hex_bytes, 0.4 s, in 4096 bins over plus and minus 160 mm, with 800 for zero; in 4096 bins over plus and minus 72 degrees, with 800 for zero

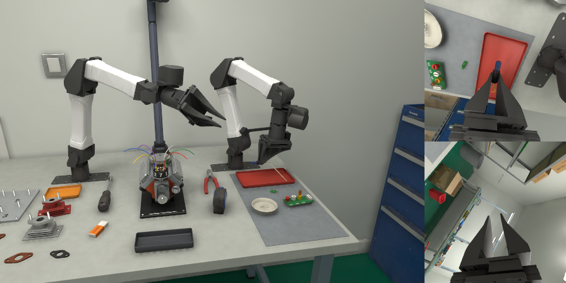R 23 245 804, 73 10 -68, 52 -72 45, 22. L 176 449 984, -10 99 -5, -23 3 97, 13. Camera 532, 0 35 93, 100 0 0

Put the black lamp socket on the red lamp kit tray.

800800800800800800B5B88B890A957DC76F865F57
